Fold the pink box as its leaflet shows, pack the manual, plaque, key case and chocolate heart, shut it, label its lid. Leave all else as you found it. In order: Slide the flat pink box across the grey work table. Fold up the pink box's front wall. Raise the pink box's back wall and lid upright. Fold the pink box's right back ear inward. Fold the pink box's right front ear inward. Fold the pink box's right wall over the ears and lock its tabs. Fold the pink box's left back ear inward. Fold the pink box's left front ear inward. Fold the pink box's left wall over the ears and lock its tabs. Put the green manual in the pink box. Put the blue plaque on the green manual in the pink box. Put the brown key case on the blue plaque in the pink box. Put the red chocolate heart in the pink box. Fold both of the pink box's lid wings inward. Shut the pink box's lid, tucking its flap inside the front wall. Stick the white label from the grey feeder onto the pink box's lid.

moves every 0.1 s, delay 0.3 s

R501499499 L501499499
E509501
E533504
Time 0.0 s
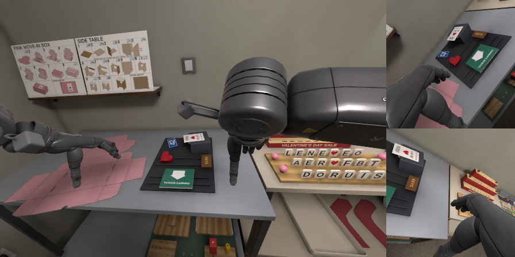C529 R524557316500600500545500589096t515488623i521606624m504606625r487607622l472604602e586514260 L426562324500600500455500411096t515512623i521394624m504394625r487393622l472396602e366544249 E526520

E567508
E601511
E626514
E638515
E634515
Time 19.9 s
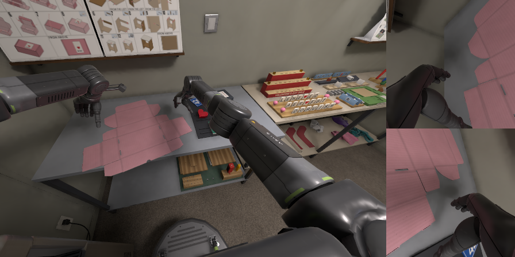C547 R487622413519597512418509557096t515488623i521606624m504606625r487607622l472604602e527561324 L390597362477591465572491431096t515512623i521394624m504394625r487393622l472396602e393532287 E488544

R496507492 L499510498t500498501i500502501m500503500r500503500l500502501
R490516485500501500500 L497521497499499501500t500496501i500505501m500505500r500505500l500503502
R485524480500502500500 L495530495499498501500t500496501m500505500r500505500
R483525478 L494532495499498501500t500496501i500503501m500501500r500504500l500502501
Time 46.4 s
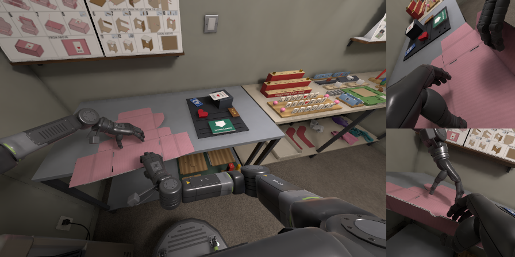C547 R448630321449580530472451583037t515521624i521572625m504573625r487572621l472575609e557614299 L424631355500600500410500457090t515506624i521401626m504401626r488400622l472400605e380560276 E488544

R501499500
Re500497503
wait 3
Rt500504500i500496500m500496500r500495500l500495500
hold
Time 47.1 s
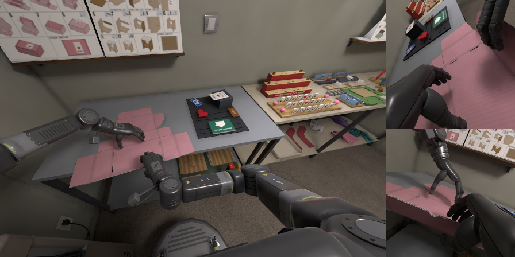C547 R448631322449580530472451583037t515521624i521572625m504573625r487572621l472575609e557613300 L424631355500600500410500457090t515506624i521401626m504401626r488400622l472400605e380560276 E488544

Rm500496500r500495500l500495500
Rt500503500i500496500m500496500r500495500l500495500
Rt500503500m500496500r500495500l500495500
Ri500496500m500496500r500495500l500495500
Rt500503500i500496500m500496500r500495500l500495500
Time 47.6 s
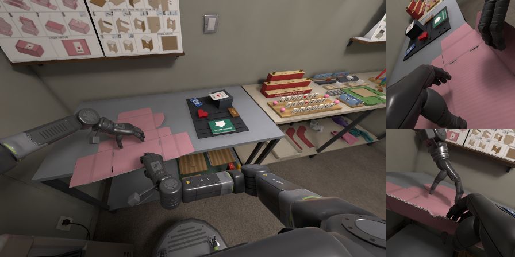C547 R448631322449580530472451583028t515525624i521568625m504568625r487567621l472569609e557613300 L424631355500600500410500457090t515506624i521401626m504401626r488400622l472400605e380560276 E488544

Rt500503500i500496500m500496500r500495500l500495500
Rt500503500i500496500m500496500r500495500l500495500
Rt500504500i500496500m500496500r500495500l500495500
Ri500496500m500496500r500495500l500495500
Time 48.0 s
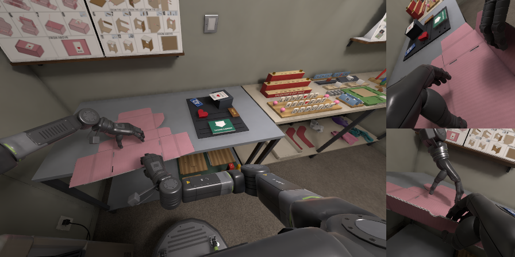C547 R448631322449580530472451583020t515528624i521563625m504563625r487560622l472563609e557613300 L424631355500600500410500457090t515506624i521401626m504401626r488400622l472400605e380560276 E488544

Rt499504500i500496500m500496500r500495500l500495500
Rt499504500i500496500m500496500r500495500l500495500
Rt500504500i500496500m500495500
Rt500504500i500496500m500495500
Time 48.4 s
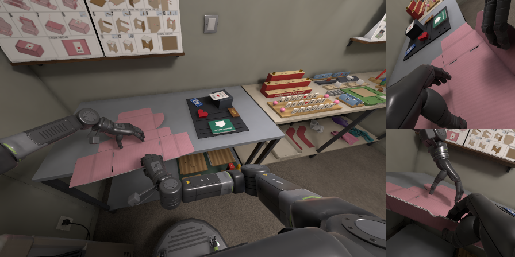C547 R448630322449580530472451583011t515532624i521559625m504558625r487554622l472556609e557613300 L424631355500600500410500457090t515506624i521401626m504401626r488400622l472400605e380560276 E488544

Rt500504500i500495500m500495500r500500499
Rt500499500i500495500
R501499500t501507498i500498499m500500499r500498499l501498500
Rt502514495i500495497m500498498r501498500
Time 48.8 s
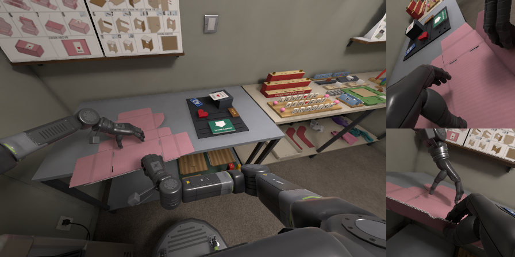C547 R448630322449580530472451583003t515536624i521554625m504553625r487552622l472553609e557613300 L424631355500600500410500457090t515506624i521401626m504401626r488400622l472400605e380560276 E488544

Rt502521492i500493496m500497497r501498499
Rt502518493r501497499
Ri499492497m501495498l500498499
hold
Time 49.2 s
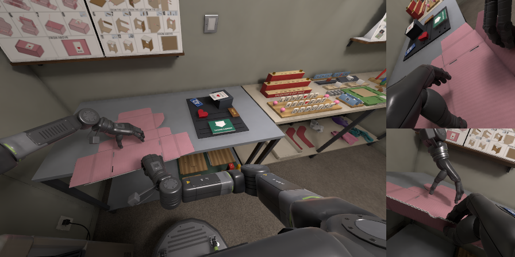C547 R448631322449580530472451583000t515538624i521552624m504552625r488552622l473552610e557613300 L424631355500600500410500457090t515506624i521401626m504401626r488400622l472400605e380560276 E488544

hold
R502499499500502500500
R502499499500504500500l501499500
R502499498500506500500
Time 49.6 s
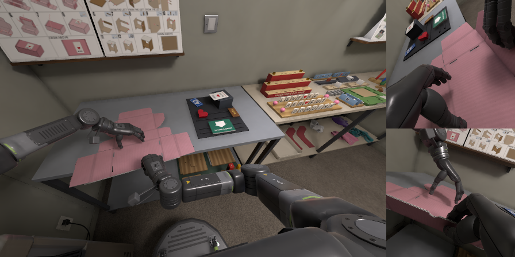C547 R448631322449580530472451583000t515538624i520551625m504552625r488552621l472551609e557613300 L424631355500600500410500457090t515506624i521401626m504401626r488400622l472400605e380560276 E488544

R503499498500508501500
R503499498500507501500
R502499499500506500500
hold
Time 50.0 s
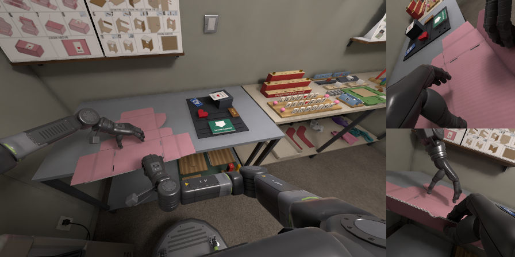C547 R448630322451581533476451584000t515538624i520551625m505552625r488552622l473552610e556614299 L424631355500600500410500457090t515506624i521401626m504401626r488400622l472400605e380560276 E488544

hold
Rr500496498
hold
hold
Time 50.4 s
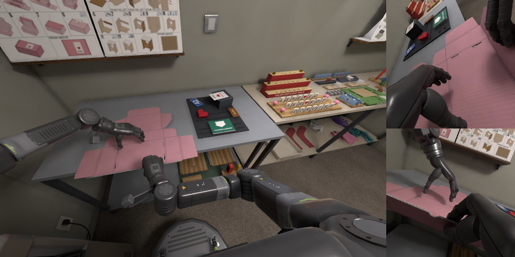C547 R449630322453581536482451585000t515538624i520551625m505552625r487551621l473551609e554616297 L424631355500600500410500457090t515506624i521401626m504401626r488400622l472400605e380560276 E488544

Rt501509497i500496498m500498499r501498499
Rt501500500i500500501m500500501r501500500l501500500
Rt500499500i500501500m500501500r500501500l500501500
Rt500499500i500502500m500502500r500502500l500502500
R501499499t500498499i500502499m500503499r500503500l500503500
Rt500498500i500503500m500503500r500503500l500504500
Rt500491500i500510500m500511500r500508500l500509500
Rt500486501i500516501m500514501r500513500l498517500
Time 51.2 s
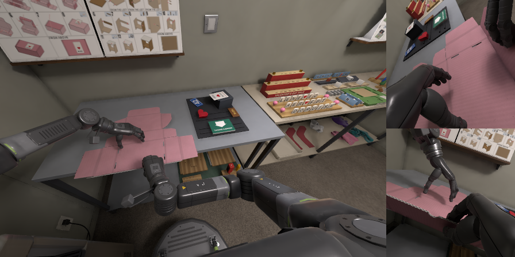C547 R449630322453581536482451585002t515536624i520553625m504553625r487553621l473552609e553616297 L424631355500600500410500457090t515506624i521401626m504401626r488400622l472400605e380560276 E488544

Rt500482500i500519500m500518500r500517500l499517500
Rt500485500i500517500m500515500r500519500l500519500
Rt500491500m500511500r500514500l500513500
Rl500509500
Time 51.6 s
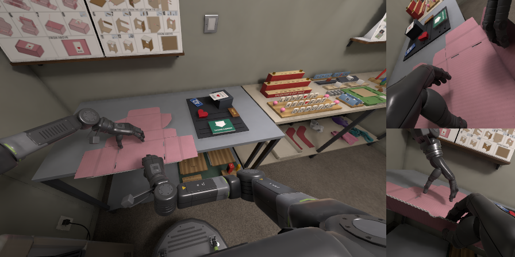C547 R449630322453580536482451585024t515526624i520565625m504565625r488563621l472565610e553616297 L424631355500600500410500457090t515506624i521401626m504401626r488400622l472400605e380560276 E488544

hold
hold
hold
hold
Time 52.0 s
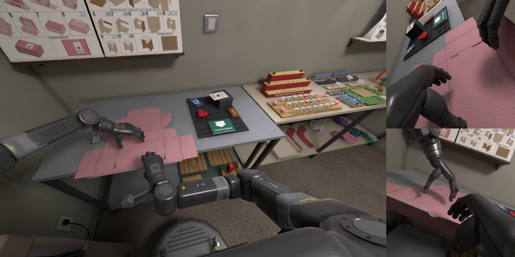C547 R449630322453580536482451585049t515514624i521578625m504578625r488579621l472581610e553616297 L424631355500600500410500457090t515506624i521401626m504401626r488400622l472400605e380560276 E488544

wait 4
R503492496
R506481490
R509471485e497498503
R510467482e495497504
R508473486e495497504
R504485492
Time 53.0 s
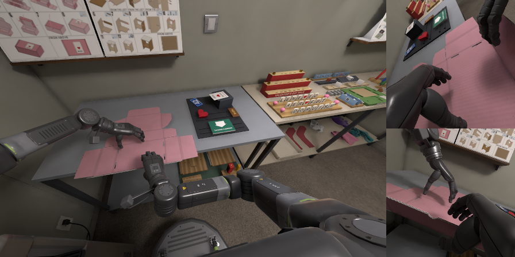C547 R450626319453580536482451585050t515514624i521579625m504579625r488580621l472582610e553616297 L424631355500600500410500457090t515506624i521401626m504401626r488400622l472400605e380560276 E488544

hold
hold
hold
R515489500495502506500
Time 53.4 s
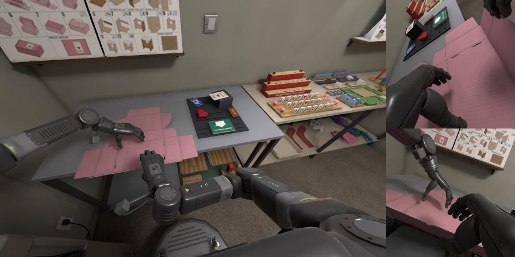C547 R452618315453580536482451585050t515514624i521579625m504579625r488580621l472582610e552615298 L424631355500600500410500457090t515506624i521401626m504401626r488400622l472400605e380560276 E488544

R528481502490504512500
R535481511487505515500e537500497
R532487521487505515500e539496500
R529491531487505515500
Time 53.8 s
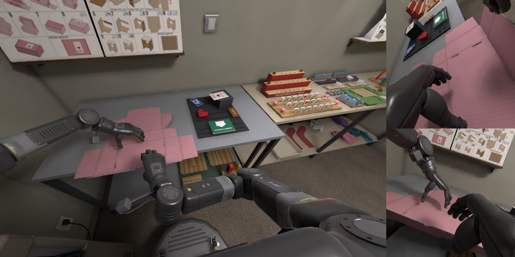C547 R455615315450580534486454588050t515514624i521579625m504579625r488580621l472582610e554615298 L424631355500600500410500457090t515506624i521401626m504401626r488400622l472400605e380560276 E488544

R527494534486504515500
R527495536486504515500
R527495536487505515500e537488498 L501497499
R527495536487505515500 L504490498500498500500
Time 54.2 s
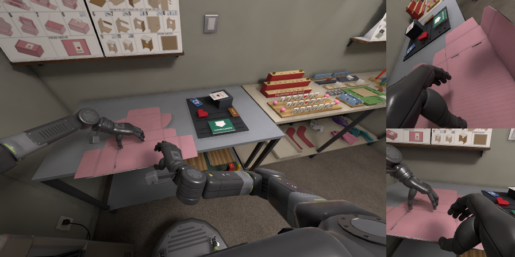C547 R467610325434572522501471596050t515514624i521579625m504579625r488580621l472582610e572614296 L424631355500600500410500457090t515506624i521401626m504401626r488400622l472400605e380560276 E488544

R527496536487505514500 L508483496500496500500
R526496536487505515500 L517488493500490500500e495485496
R524497536487505515500 L526500490500486501500e496485496
R518499536487505515500 L532507488500483500500e500485502
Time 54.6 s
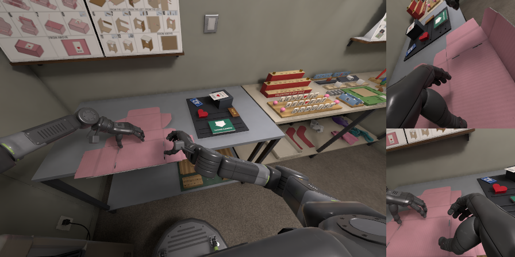C547 R477608339422561515511490599050t515514624i521579625m504579625r488580621l472582610e586609295 L425628354500600500411500455090t515506624i521401626m504401626r488400622l472400605e379558275 E488544

R512502537487505514500 L533508488500483500500e502484504
R504504537487505514500 L532507489500483500500
R499506536487505514500 L532508488500483500500e508485510
R497507536487505514500 L532508488500483499500e508495510
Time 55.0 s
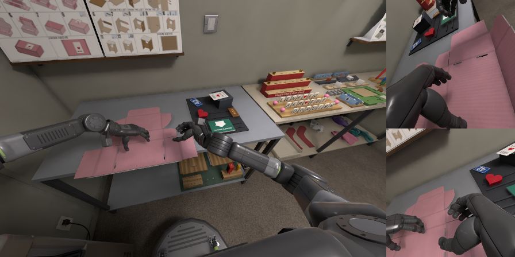C547 R484608354412546510517511598050t515514624i520579625m504579625r488580621l472582610e592605294 L435629350500600500422500437090t515506624i521401626m504401626r488400622l472400605e378552275 E488544

R497508537487505514500 L533508487500483499500e507506509
R496508537487505515500 L529510488500484500500
R496507538487505515500 L525510492501486500500
R495508538487505515500e483494514 L515511495501491500500
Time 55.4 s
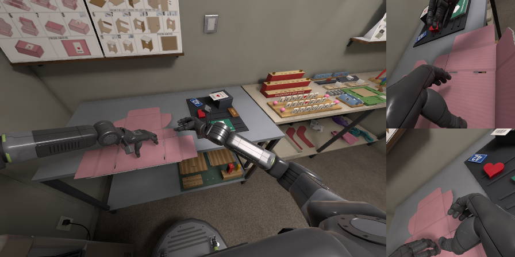C547 R483610368405530509519532593050t515514624i520579625m504579625r488580621l472582610e588606297 L448633345500600499438500422090t515506624i521401626m504401626r488400622l472400605e381549279 E488544

R495508537487505514500e482492516 L506512498
R495508537487505514500 L501508499
R495509536486505514500
R496508537486505514500
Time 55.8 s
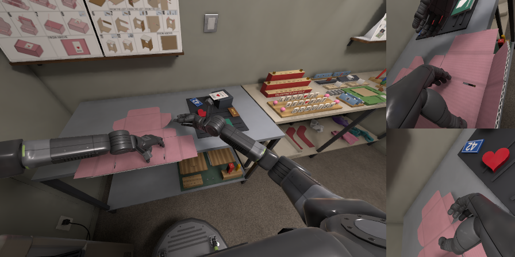C547 R481613384401511512516552584050t515514624i521579625m504579625r488580621l472582610e581604303 L455638343500600500449500414090t515506624i521401626m504401626r488400622l472400605e383556281 E488544

R496507537487505514500
R495508538487505514500 Lm500499500
R495507536487505514500 L500500499499500500500
R496505523491503510500
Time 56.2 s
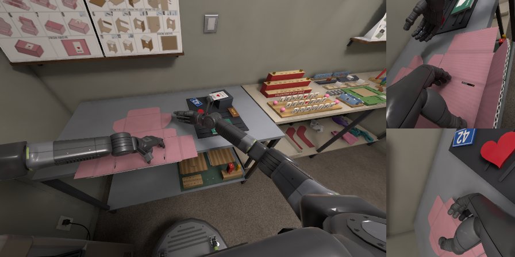C547 R479616399402494518509569572050t515514624i521579625m504579625r488580621l472582610e572601309 L455638343500600501449501414090t515506624i521401626m504401625r488400622l472400605e383557281 E488544

hold
R501500501
hold
hold
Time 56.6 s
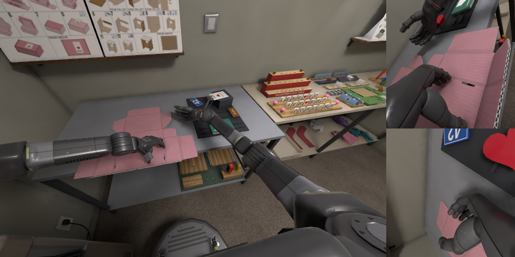C547 R478618409404483523501578563050t515514624i520579625m504579625r488580621l472582610e560600312 L455638343500600501449501414090t515506624i521401626m504401625r488400622l472400605e384557281 E488544

L500500497505500501500m500499500
L501499495511500503500
L501498494514500503500
L501499495515500503500
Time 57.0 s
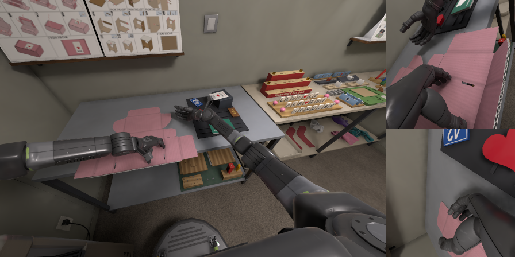C547 R478618409404483523501578563050t515514624i520579625m504579625r488580621l472582610e560600312 L455638343500600501449501414090t515506624i521401626m504401625r488400622l472400605e383557281 E488544

L501500495515500503500m500501500
L500500495514499503500
L500500496513499503500t501500501
R500498499 L500501496513500502500
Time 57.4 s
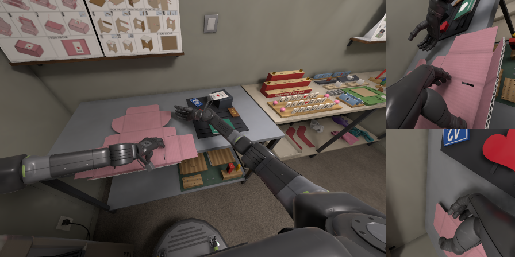C547 R478618409404483523501578563050t515514624i521579625m504579625r488580621l472582610e560600312 L455638342496598519448514416090t515506624i521401626m504400625r488400622l472400605e380564276 E488544

L500501497
L500501498504500501500
hold
hold
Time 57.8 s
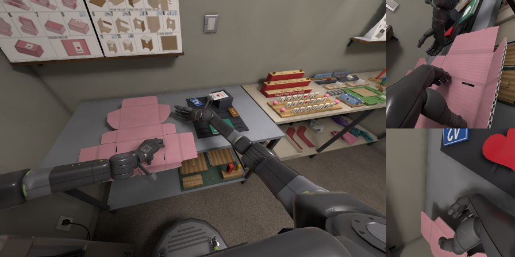C547 R478618409404483523501578563050t515514624i521579625m504579625r488580621l472582610e560600313 L455637341493593536448527419089t515505625i521401626m504401625r488400622l472400605e379573271 E488544

hold
L500501499503500500500t501501499
L500501498505500501500e499505496
L500501498506500501500t501500499
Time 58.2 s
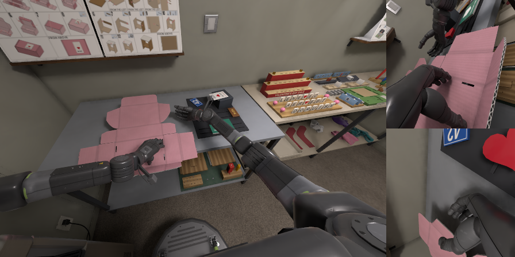C547 R478618409404483523501578563050t515514624i521579625m504579625r488580621l472582610e560600313 L455637341492593536448528419090t515506625i521401626m504401625r488400622l472400605e379573271 E488544

R498499499 L500501498505500501500
R488500499
R476500499
R469499499
